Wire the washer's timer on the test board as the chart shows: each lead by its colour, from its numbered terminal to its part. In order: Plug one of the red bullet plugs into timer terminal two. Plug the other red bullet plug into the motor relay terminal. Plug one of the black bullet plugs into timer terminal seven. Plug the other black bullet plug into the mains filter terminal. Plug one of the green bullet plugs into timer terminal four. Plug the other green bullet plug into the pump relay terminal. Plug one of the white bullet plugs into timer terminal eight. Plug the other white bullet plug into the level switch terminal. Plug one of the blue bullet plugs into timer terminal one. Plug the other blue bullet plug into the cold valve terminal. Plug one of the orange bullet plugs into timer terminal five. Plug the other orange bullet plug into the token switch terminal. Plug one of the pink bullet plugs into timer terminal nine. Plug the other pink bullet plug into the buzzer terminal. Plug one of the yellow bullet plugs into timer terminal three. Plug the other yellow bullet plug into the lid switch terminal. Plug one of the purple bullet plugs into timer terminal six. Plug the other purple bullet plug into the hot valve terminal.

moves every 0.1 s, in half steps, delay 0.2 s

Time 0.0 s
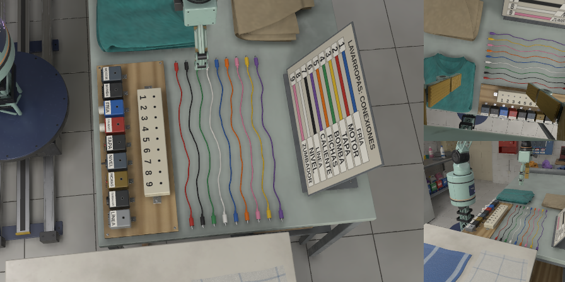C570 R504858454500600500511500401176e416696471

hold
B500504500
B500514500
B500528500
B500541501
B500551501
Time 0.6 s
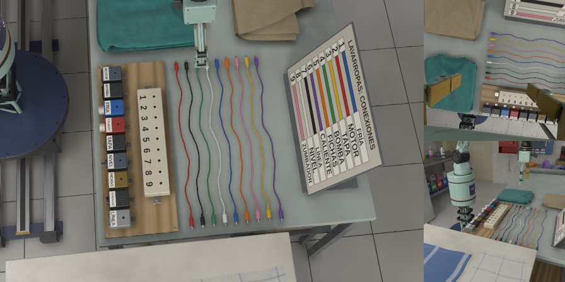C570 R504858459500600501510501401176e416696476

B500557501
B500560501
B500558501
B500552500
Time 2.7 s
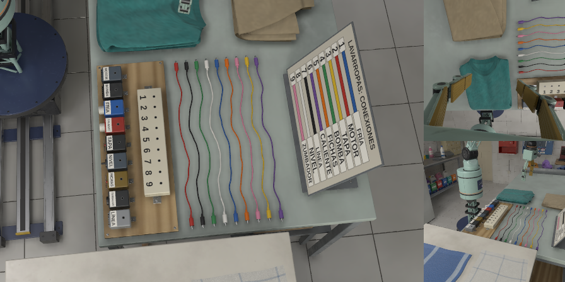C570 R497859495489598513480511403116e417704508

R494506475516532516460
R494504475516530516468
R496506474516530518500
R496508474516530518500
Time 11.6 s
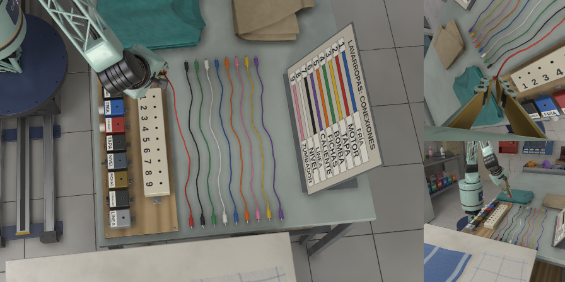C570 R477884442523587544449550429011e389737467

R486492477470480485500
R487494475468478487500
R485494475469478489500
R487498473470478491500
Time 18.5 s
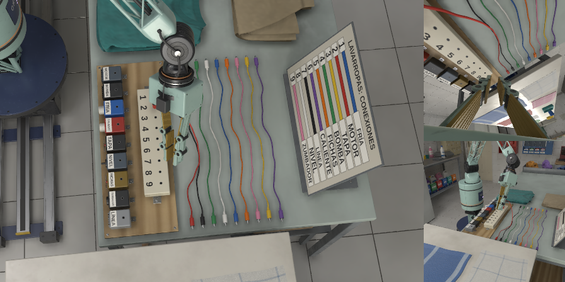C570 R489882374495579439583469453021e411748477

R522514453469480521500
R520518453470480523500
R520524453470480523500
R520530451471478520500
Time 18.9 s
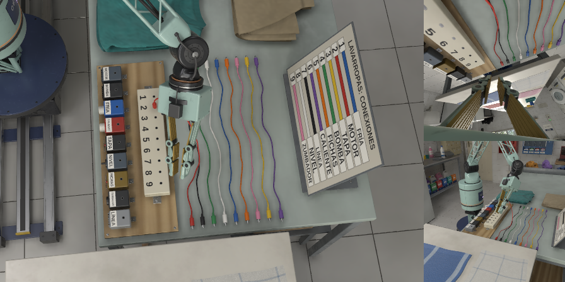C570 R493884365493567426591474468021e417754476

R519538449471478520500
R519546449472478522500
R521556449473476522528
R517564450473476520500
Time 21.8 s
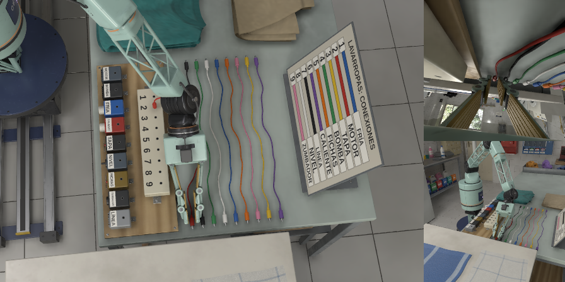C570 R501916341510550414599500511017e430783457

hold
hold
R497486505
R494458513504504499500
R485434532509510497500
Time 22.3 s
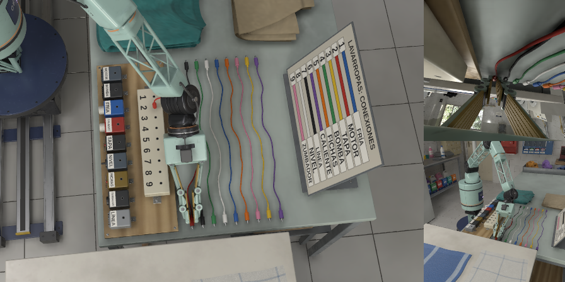C570 R501916341510550414599500511012e430783457

R474428555519516494500
R465434573525520492500
R463440578528524490500
R463448573532524489500
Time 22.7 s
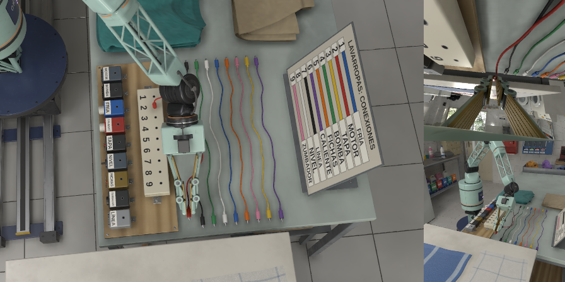C570 R498905348507554416600496506012e426772463

R466456568534524487500
R466462562533522485500
R467468559533522485500
R467474558533520485500
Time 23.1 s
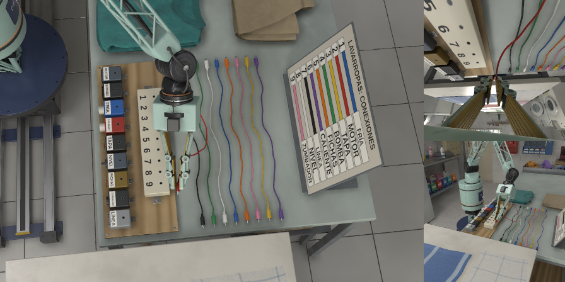C570 R490893365501571429598486487012e414753473

R468478555533518485500
R469480553532518483500
R469484553532520483500
R467486551532520481500
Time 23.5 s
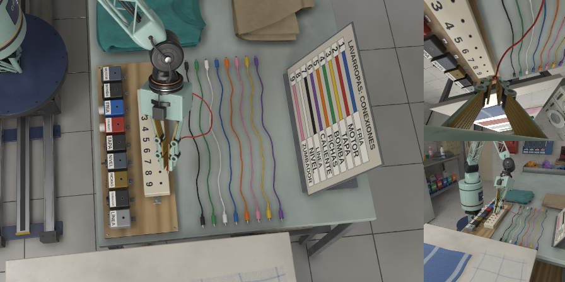C570 R483888376502583445593479470012e404743475

R466490549534518480500
R466490549534518480500
R468492549532518481500
R468492549529520480500
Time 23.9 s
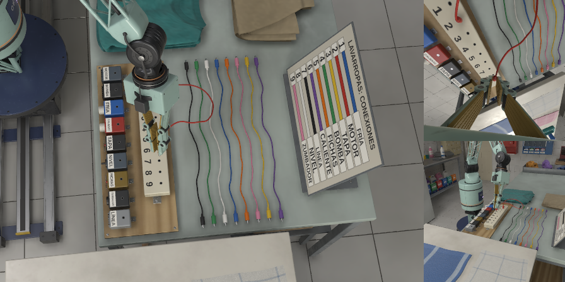C570 R476885387508592462584474453012e393735476

R465492547529520480500
R466494549529520480500
R464494550529520480500
R465496552529522480500
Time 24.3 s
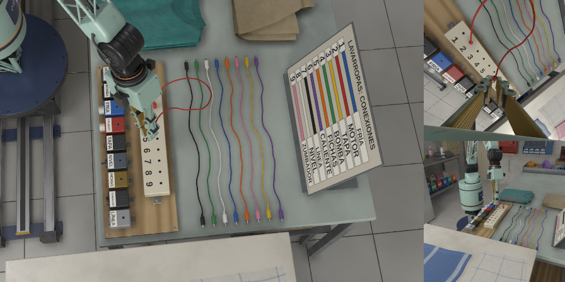C570 R469884397517596477573472437012e383729477

R463494553527524480500
R463496554525524481500
R462496557525524481500
R461496561523526482500
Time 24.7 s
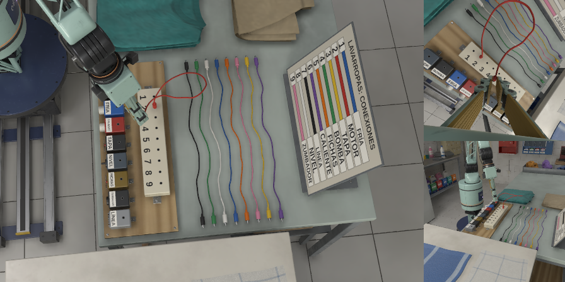C570 R461883408529595490557475421012e373723479

R458496565523526482500
R458496569522526484500
R454496572522528484500
R453496581521528487500
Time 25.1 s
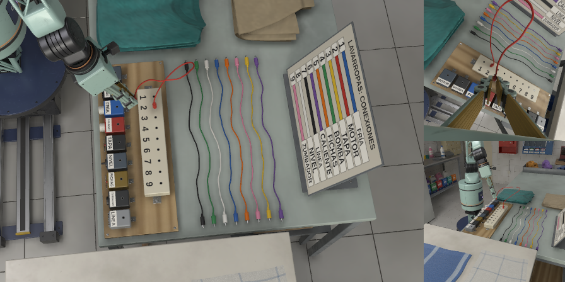C570 R453882421541591497537481409012e363718483

R449498589520528489500
R450508590518528492500
R451518588518524496500
R460530575515518499500
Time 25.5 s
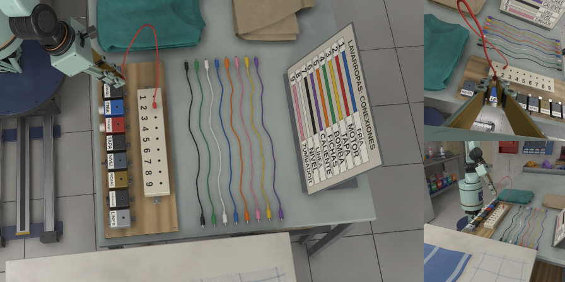C570 R443881438550587499515490402012e354712492

R473540553511510503500
R487538530509504503500
R496524512
R499506503503500503500
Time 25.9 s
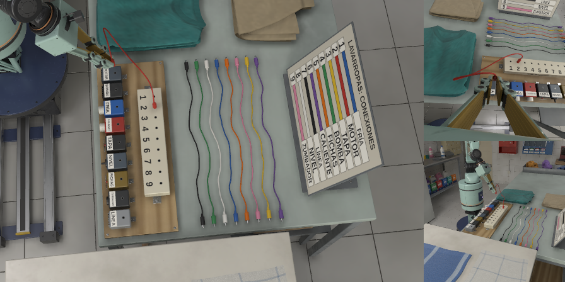C570 R436888452551586499502498400012e355711493

R499500498
hold
hold
hold
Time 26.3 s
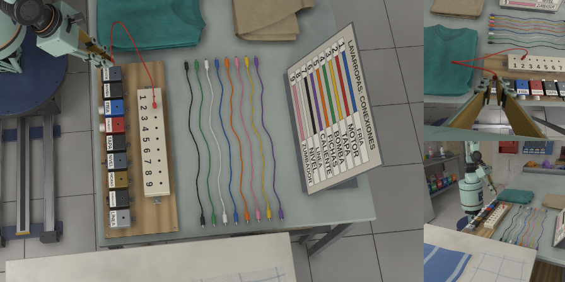C570 R435889453550587501502500400012e355712493

hold
hold
R501522502
R501542504
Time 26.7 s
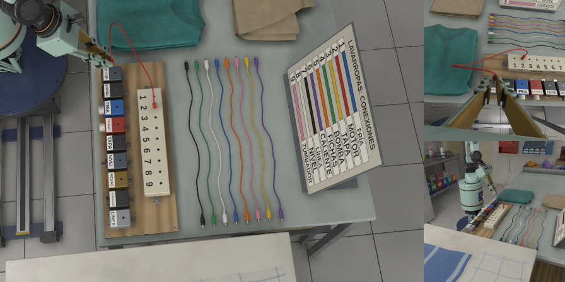C570 R435889453550587501502500400012e355712493

R504550501
R500538500
R500530500
R500524500
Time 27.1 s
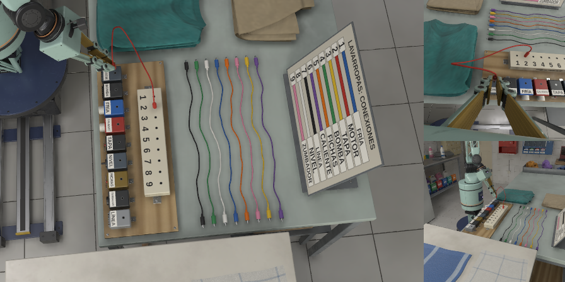C570 R436897453550587501502500400012e360715488

R498520501
R500518500
R500516500
R500518500
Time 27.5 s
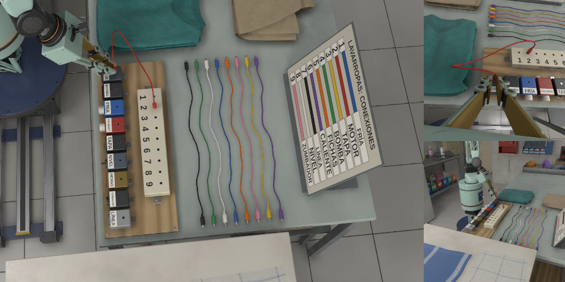C570 R436902453550587501502500400012e365718483

R500520500
R500524500
hold
hold
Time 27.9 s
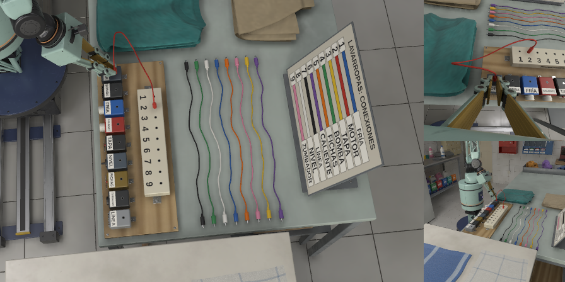C570 R436904453551586501502500400012e367720480

R501508502
R501502502499500504500
R501500502
hold
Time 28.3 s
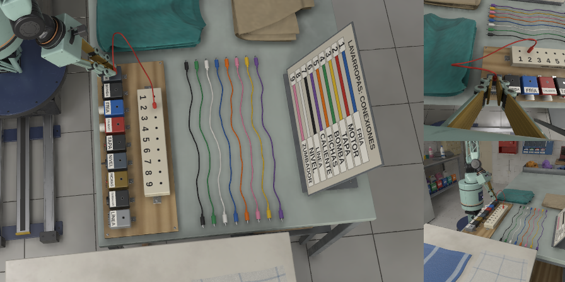C570 R436904453550586501502500400012e366720481

hold
R500500500502500499510
R500500500500500500508
hold
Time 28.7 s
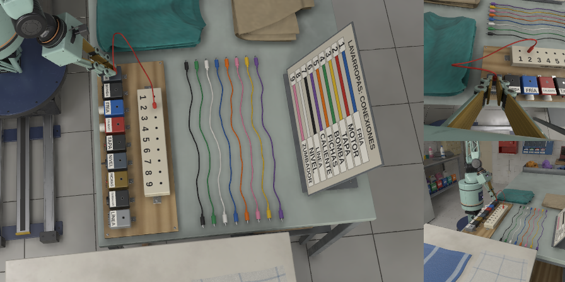C570 R436904453550586501502500400012e366720481

R503500501
R502494499
R506468500
R511434501500498500500
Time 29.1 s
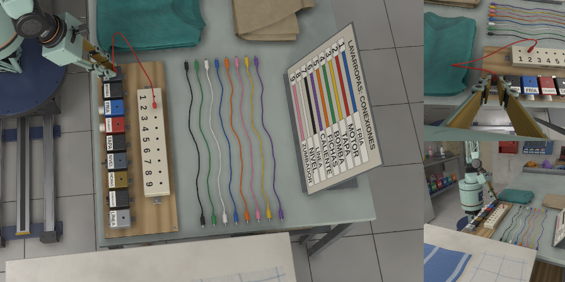C570 R436904453550587500502499400020e366719482

R511410496497492497500
R514408485492486496500
R528438453491478499500
R547476421491474503500
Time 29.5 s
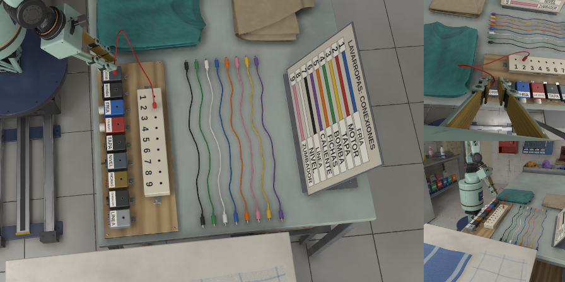C570 R438890452551586501505498400020e359714490

R558502401490470508500
R555502406488468508500
R554500410484468509500
R552500415481470513500
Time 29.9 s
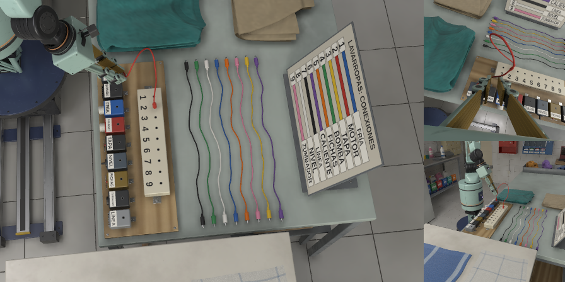C570 R448884434546589505528491404020e361716484

R551498424477472514500
R548498429476472516500
R546498434476474516500
R544500437474474517500
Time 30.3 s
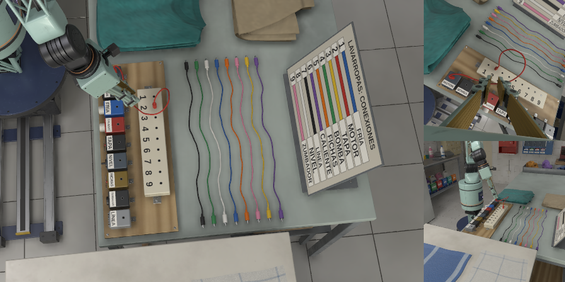C570 R457884419536593503547485413020e368721478

R542500444475476519500
R543500446473478520500
R541500446471478520500
R540500449469480521500
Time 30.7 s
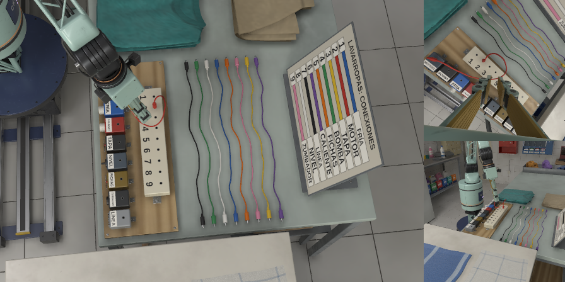C570 R466883406523597494565481427020e378727475

R540500451469480521500
R540502451466482520500
R537502452466482520500
R537502454466482520500
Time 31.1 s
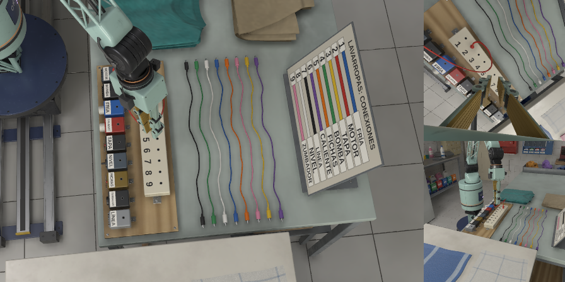C570 R475882393508597476580479444020e391734475

R537502454466484520500
R538504456465484520500
R540504455464484518500
R540504455464484518500
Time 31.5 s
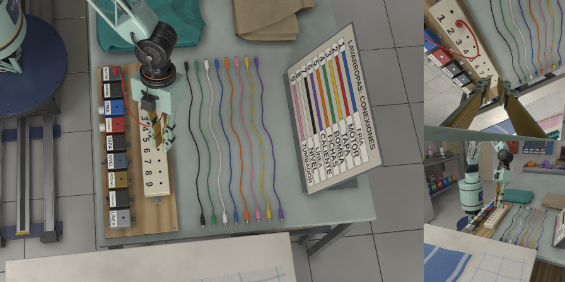C570 R482882383499590456589480458020e402741476

R537504452464484518500
R539506451461482517500
R538508449461482515500
R540512451463482515500
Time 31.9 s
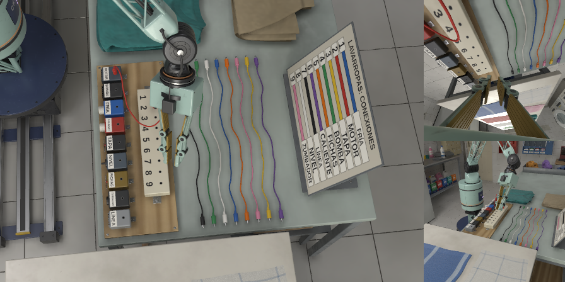C570 R489882374494579439594484471020e410747477

R539520447463482515500
R540528444462480513500
R542540442464478512500
R542554442466476511528
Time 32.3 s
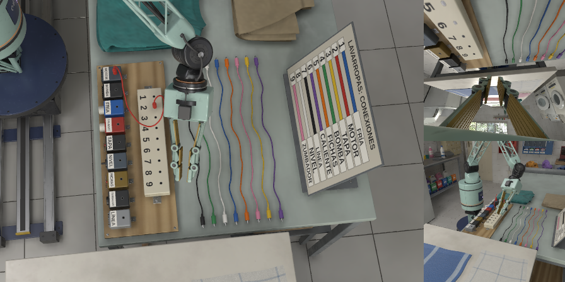C570 R497884362496561421598489486020e420757476

R538568443468474511500
R535578446470474510500
R527576455477478508500
R518566466486486503500
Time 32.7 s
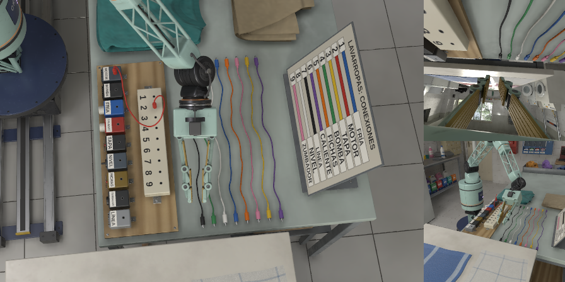C570 R507897348506540409600497506041e432777467

R507538483492492501500
hold
hold
hold
